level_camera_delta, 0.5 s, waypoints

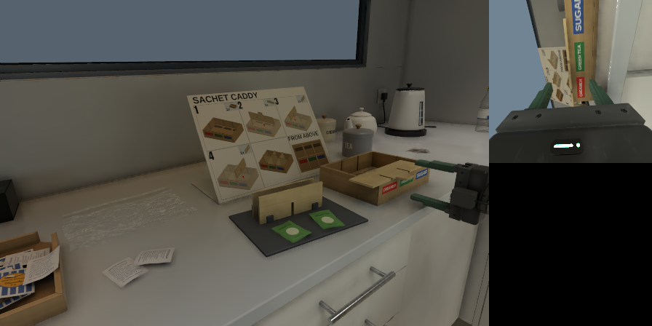R 389 243 598, -56 0 83, 0 100 0, 72. Base. Camera 1203, -1 29 96, 100 5 0

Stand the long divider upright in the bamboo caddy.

R484500524500501500448
